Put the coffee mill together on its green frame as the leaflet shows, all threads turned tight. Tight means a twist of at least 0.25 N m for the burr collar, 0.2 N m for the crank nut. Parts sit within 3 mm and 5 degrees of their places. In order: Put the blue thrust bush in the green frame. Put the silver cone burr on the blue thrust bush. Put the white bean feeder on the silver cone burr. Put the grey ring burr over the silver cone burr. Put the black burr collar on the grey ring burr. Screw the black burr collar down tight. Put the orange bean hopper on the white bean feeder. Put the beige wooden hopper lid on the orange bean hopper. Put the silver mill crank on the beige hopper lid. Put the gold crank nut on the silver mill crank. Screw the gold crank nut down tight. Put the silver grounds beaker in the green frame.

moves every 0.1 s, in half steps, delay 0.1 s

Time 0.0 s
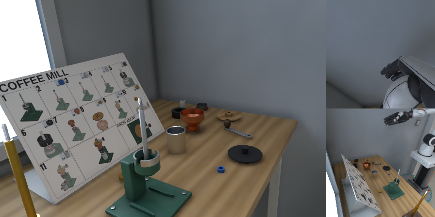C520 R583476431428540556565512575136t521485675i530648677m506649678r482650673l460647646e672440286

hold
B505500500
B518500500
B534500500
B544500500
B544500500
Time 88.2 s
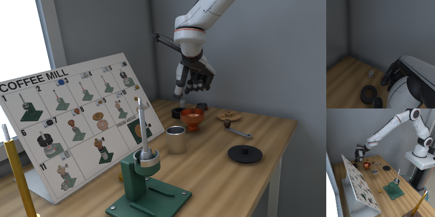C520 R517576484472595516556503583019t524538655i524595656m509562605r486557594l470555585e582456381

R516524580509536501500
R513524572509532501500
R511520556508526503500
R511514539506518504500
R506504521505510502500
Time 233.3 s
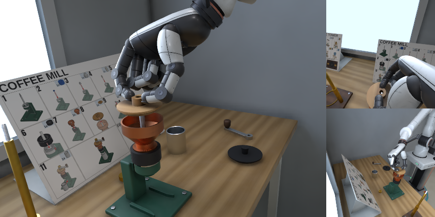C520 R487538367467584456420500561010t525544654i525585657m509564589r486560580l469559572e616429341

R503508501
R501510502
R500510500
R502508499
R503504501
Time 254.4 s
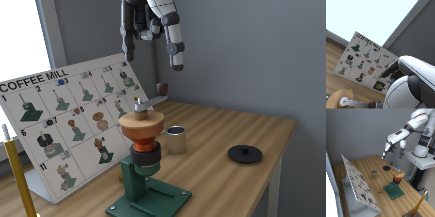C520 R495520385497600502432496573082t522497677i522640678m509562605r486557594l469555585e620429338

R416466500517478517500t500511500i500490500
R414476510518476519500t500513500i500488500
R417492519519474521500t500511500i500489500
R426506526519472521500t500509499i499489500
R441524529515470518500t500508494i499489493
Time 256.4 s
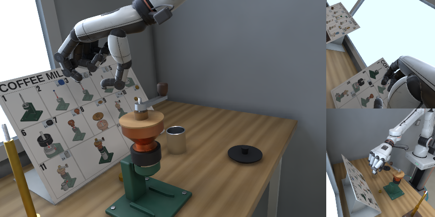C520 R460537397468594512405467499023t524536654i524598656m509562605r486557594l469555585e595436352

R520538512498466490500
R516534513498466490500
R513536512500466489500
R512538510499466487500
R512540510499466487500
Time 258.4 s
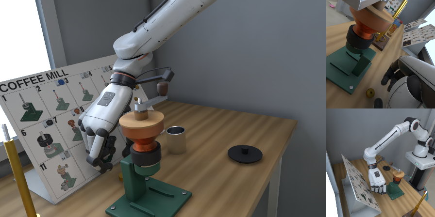C520 R468587394501600500443500418023t524536654i524598656m509562605r486557594l469555585e561474376

R514518492
R516526492499500503500
R514528492
R511528496
R506522498
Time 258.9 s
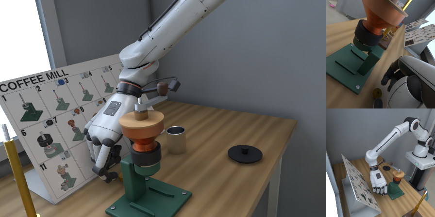C520 R471593392500600499443499418023t524536654i524598656m509562605r486557594l469555585e562474376

R504512499
hold
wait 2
R501498502
R501502502502500499500
R501504502
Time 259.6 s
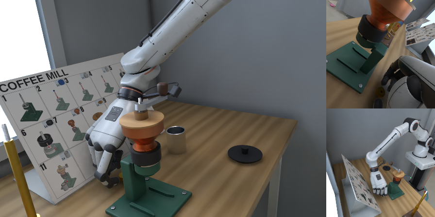C520 R471596392500600499443499418023t524536654i524598656m509562605r486557594l469555585e561475376

R500504500
R502502499
R502502499
R502502499
R502498499
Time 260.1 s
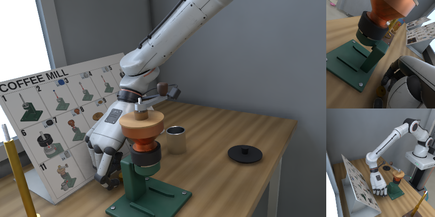C520 R471597392500600500443500418022t524536654i524598656m509562605r486557594l469555585e560476376

hold
Ri499500501
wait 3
Rt500501500i500499500
Rt501505500i501495500
hold
Ri500495500
Ri500495500
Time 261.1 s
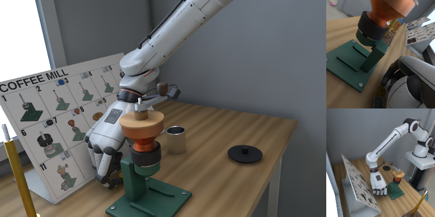C520 R471597392500600500443500418016t524540654i525593656m509562605r486557594l469555585e560476376

Rt500501500i500495500
Rt500502500i501495500
Rt500503500i501495500
Rt500504500i501495500
Rt499500500i500499500
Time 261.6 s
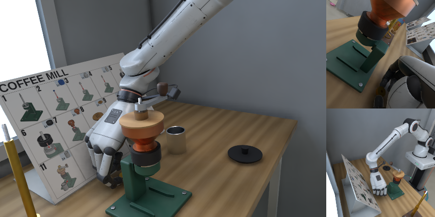C520 R471597392500600500443500418010t525543654i525587657m509562605r486557594l469555585e560476376

Rt500502499i500497498m500500498r500500498l501501498
Rt501505498i501495497m500499495r500500496l501501496
Rt501507497i501494497r500500496
Rt501508498i501493498m500500495r500500496l501501496
Rm500500495r500500496l501501497
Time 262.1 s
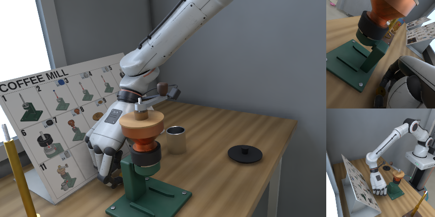C520 R471597392500600500443500418008t524544654i526586656m509561600r486557590l470556581e560476376

Rr500500496l501501497
Ri501493497m500500496r500501496l500501497
Rm500500496r499501496l500500497
R503486501m500500496r499501496l500501497
R503468501m500501496r499501496l500501497
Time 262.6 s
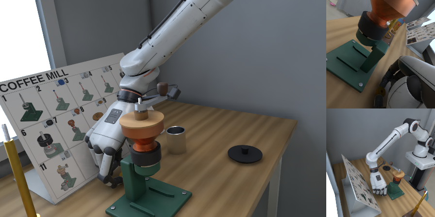C520 R471597392500600500443500418008t524544654i525586656m509562593r486558584l470558576e560476376

R505442509498506501500
R512424521496514501500m500502498r500502498l500501498
R517416532495524504500
R521420537493532505500
R515426533495534504500r499502499
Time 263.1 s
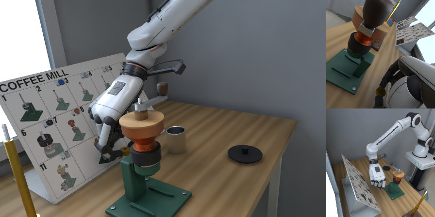C520 R473580397498600498432497427009t524544654i525586656m509564589r486560580l469560572e567466375

R510430526498534505500
R503438514498536507500
R498444507500536506500
R494452500500534506500
R489456494501534508500
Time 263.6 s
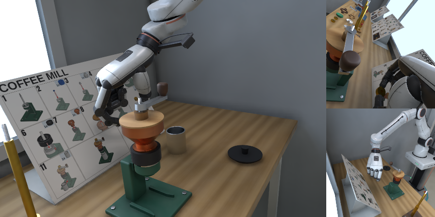C520 R474562402491600497412491454009t524544654i525586656m509564589r485561579l469560572e579452371

R485462489502534510500
R482468486502534512500
R478474483502532512500
R476476481502532512500
R478474481503534514500
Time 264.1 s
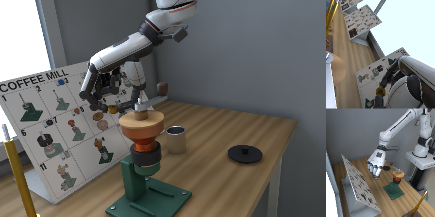C520 R467554399481598502403482485009t524544654i525586656m509564589r485561579l469560572e587443362

R481474484503534514500
R489470487504534511500
R494468490503534507500
R502470489504528505500
R507478491503518501500
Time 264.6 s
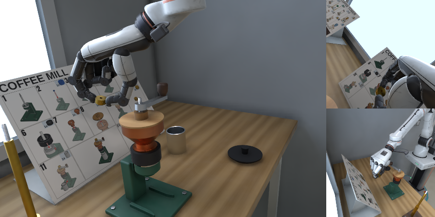C520 R463546396474596511405473516009t524544654i525586656m509564589r485561579l469560572e592438353

R510482492502512499500
R509482495502510499500
R507480495501510502500
R509484495500510500500
R513482491499512498500
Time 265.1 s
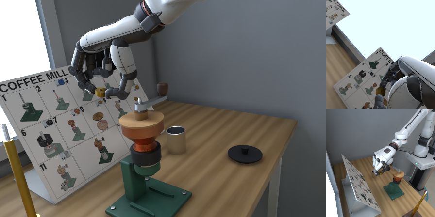C520 R464541395475596515408472527009t524544654i525586656m509564589r485561579l469560572e596435348

R524478484498512494500
R530474478495512493500
R533474474495514491500
R536474471495514491500
R548474458489516489500
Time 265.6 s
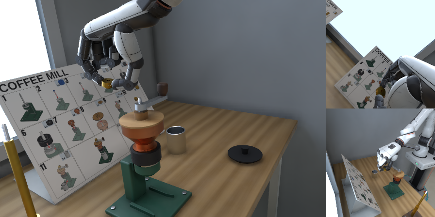C520 R471535390481597515411477540009t524544654i525586656m509564589r485561579l469560572e602433344

R564476443485516484500
R571490439484512480500
R568506442482510481500
R550512457485506484500
R532510473489504489500
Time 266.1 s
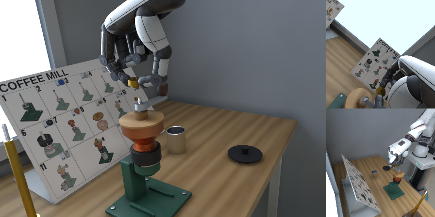C520 R488533374495600503415494553009t524544654i525586656m509564589r485561579l469560572e615429339

R517504489495502491500
hold
hold
hold
hold
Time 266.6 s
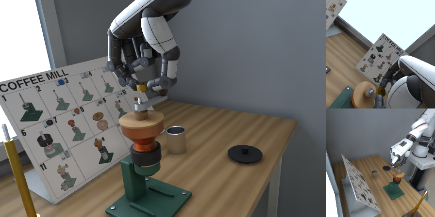C520 R491534371500600500416500554009t524544654i525586656m509564589r485561579l469560572e616429338

R502498499
R499500496
R498500494
R497500493
R497500493
R497500493
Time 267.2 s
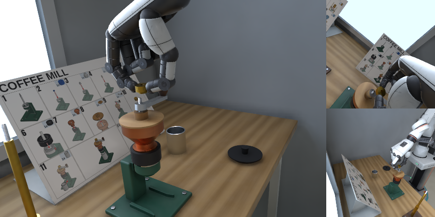C520 R490534370500600500416500554009t524544654i525586656m509564589r485561579l469560572e615429338

R497500493499500503500
R499502492
R500504494
R499506496
R502508499
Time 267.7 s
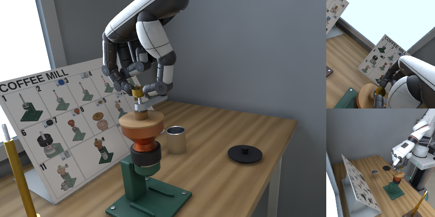C520 R489535368499600500416500554009t524544654i525586656m509564589r485561579l469560572e614429338

R503508501
R503508501
R503510501
R503508501
R503498501
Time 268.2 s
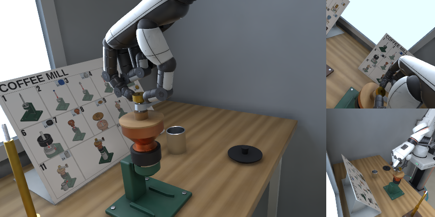C520 R489538368499600500416500554009t524544654i525585656m509564589r485561579l469560572e613430338

hold
Rt502508497
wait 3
Rt501505498i501495498
Rt500499499i500501499m500500502r500499502l500499502
Rt500495500i500505500m500500504r500499503l500499503
Rt497496500i502504500m500499504r500499503
Rt492499500i508501500m500499504r500500503l501500502
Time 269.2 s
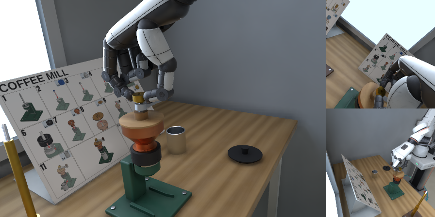C520 R489538368499600500416500554012t525542654i525587656m509564591r485560581l468559574e613430338

Rt487503500i513497500l501500502
Rt487506500i513495500m500500502r500500502
Rt492506500i507494500m500500502r500499502l501499502
Rt499507500i500494499
Rt504508499i496493498m500500502
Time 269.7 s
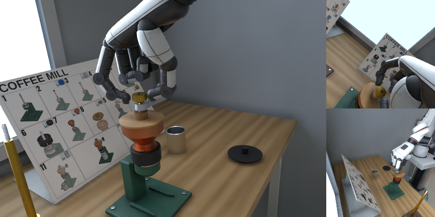C520 R489538368499600500416500554007t509545654i541585656m509563596r486559585l469558577e613430338

Rt505508499i495493498r500500501l500500501
Rt505505499i496495499
Rt506503499i496496499r500500501
Rt507503498i496497498
Rt508503498i495497497m500500501
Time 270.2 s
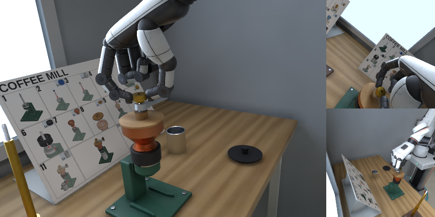C520 R489538368499600500416499554002t511548655i537581657m509563598r486559587l469558579e613430338

Rt509503497i494497497
Rt510504498i494497498r500500501l501500501
Rt509504498i494496498
Rt508505498
Rt507506498i498495498
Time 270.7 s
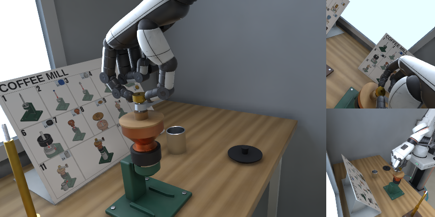C520 R489538368499600500416500554008t520544655i528585657m509563599r486559588l469558579e613430338

Rt503499499i499502499
Rt502496499i499505499
R499498498t500496500i501504500
Rt494498500i505502500
Rt489502500i511498500
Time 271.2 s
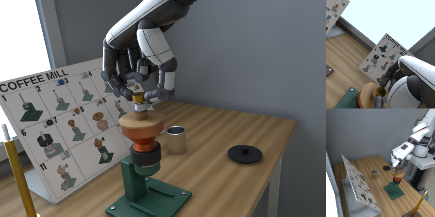C520 R489538368499600500416500554015t525540654i526589656m509563599r486559588l469558579e613430338

Rt486505500i513495500
Rt490507500i510494500
Rt496507499i503494499
Rt502507499i497493499
Rt505508498i495493498
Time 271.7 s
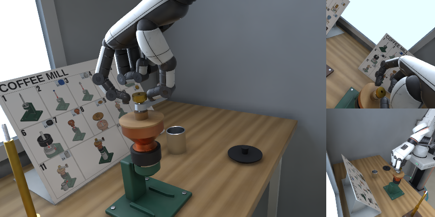C520 R488538368499600500416500553005t509546654i541583656m509563599r486559588l469558579e613430338

Rt506506499
Rt506505499i497497499
Rt507504498i496497498
Rt508503498i495497498
Rt509503498i494498498
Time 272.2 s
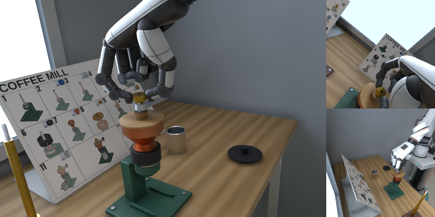C520 R489538368499600500416499554002t511548655i537581656m509563599r486559588l469558579e613430338

Rt509504498i494497498
Rt509505498i494497498
Rt509506497i495496497
Rt508506497
Rt504500499i498501499
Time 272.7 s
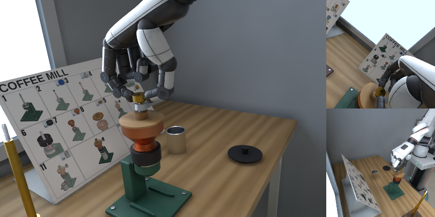C520 R489538368499600500416499554009t521544655i527585657m509563599r486559588l469558579e613430338

Rt502497500i499504500
Rt501496499i500505500
Rt497498499i504503500
Rt491501500i509500500
Rt487504500i513496500
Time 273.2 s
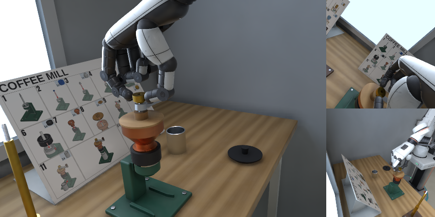C520 R488538368499600500416499554015t524540654i526590656m509563599r486559588l469558579e613430338

Rt488506500i512494500
Rt494506500i506494500
Rt500507500i499493499
Rt504508499i495493498
Rt506506499i496494498
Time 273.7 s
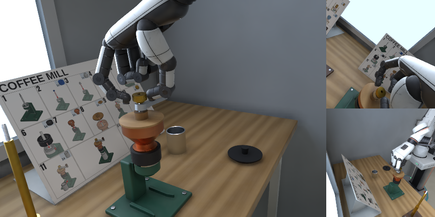C520 R488538368499600500416500554004t509547654i540582656m509563599r486559588l469558579e613430338

Ri497496499
Rt506504498i496497498
Rt507504498i495497498
Rt508503498i494498498
Rt509504498i494497498
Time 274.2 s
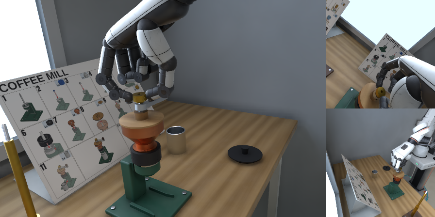C520 R489538368499600500416499554004t512547655i536582657m509563599r486559588l469558579e613430338

Rt510505497i495497497
Rt509505497i495496497
Rt508506497i496496497
Rt504500500i497501500
Rt503498500i499503500
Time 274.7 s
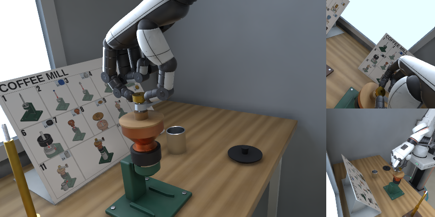C520 R489538368499600500416500554009t522543655i526585656m509563599r486559588l469558579e613430338

Rt502496499i500505500
Rt499497499i502504500
Rt493499500i507501500
Rt487503500i511497500
Rt486506500i512494500
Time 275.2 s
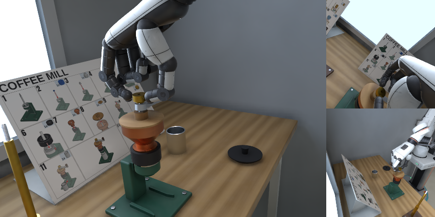C520 R488538368499600500416500554016t522539654i529590656m509563599r486559588l469558579e613430338

Rt491507500i508494500
Rt498507500i502494499
Rt503507499i497493498
Rt505508498i495493498
Rt506505499
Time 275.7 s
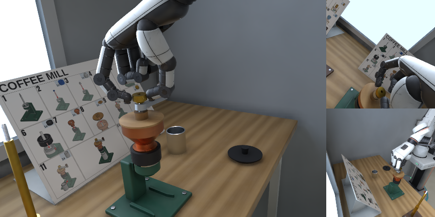C520 R489538368499600500416500554003t509548654i539581656m509563599r486559588l469558579e613430338

Rt506504499i496497499
Rt507504498i496497498
Rt508504498i495497498
Rt509504498i495497498
Rt509504497i494497497
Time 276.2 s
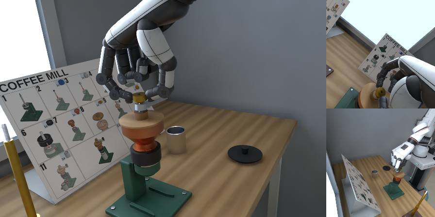C520 R489538368499600500416499554005t513546655i535582657m509563599r486559588l469558579e613430338

Rt509505497i494497497
Rt509506497i495496497
hold
Rt504500499i499502500
Rt502497499i500505500
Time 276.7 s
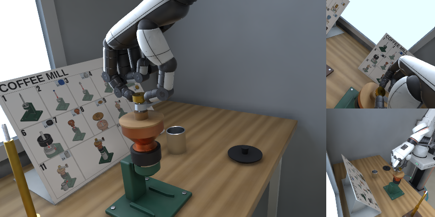C520 R489538368499600500416500554009t523543655i526585656m509563599r486559588l469558579e613430338

Rt501496500
Rt495498500i504502500
R503500501t490501500i510499500
Rt486505500i513496500
Rt488506500i511495500
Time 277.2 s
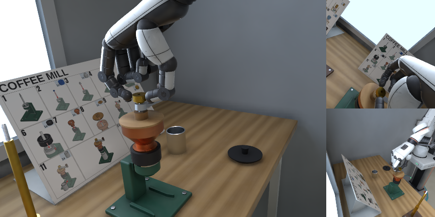C520 R488538368499600500416500554015t519540654i531589656m509563599r486559588l469558579e613430338

Rt495506500i504494500
Rt502507499i499493499
Rt505508499i495492498
Rt506506499
hold
